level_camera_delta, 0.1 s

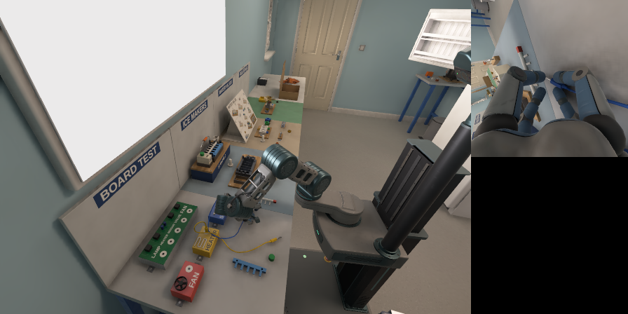R 90 797 704, 46 71 54, -86 50 7, 27, tips 0 -24 157, 23 0 157, 0 23 157, -24 0 157. Base. Camera 824, 1 57 82, 100 -2 0

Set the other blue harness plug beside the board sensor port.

R500501501500500500501t500501500i500500501m500501500r501500500 B500500500
